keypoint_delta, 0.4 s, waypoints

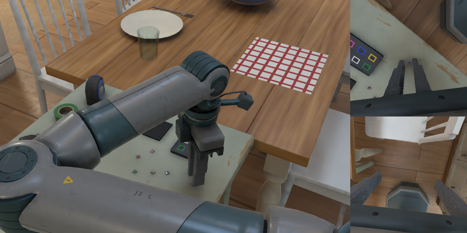R 642 468 655, 0 100 0, 88 0 -47, 128. L 57 639 564, 0 100 0, 31 0 -95, 19. Camera 666, 1 64 77, 100 -2 0

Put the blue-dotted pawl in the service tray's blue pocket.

R500500500500500500500500500 L496517497501500500500500500
